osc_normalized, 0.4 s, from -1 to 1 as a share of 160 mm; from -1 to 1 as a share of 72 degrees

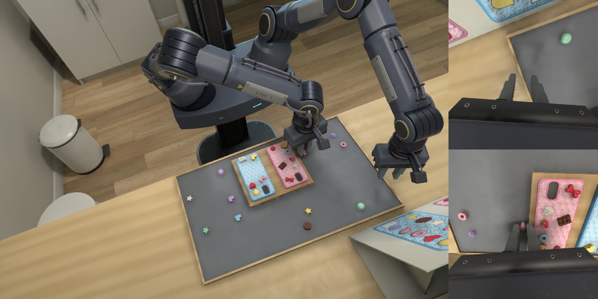R 438 109 60, 0 0 -100, 12 -99 0, 12. L 601 279 56, 0 0 -100, -39 -92 0, 28. Base. Camera 880 -155 846, -57 5 -82, 31 94 -16

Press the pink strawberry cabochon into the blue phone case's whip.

[-0.007, -0.383, 0.125, 0.001, -0.001, 0.515, 0.81, 0.003, -0.496, 0.006, 0.000, 0.000, 0.000, 0.50, 0.000, 0.000, 0.000]
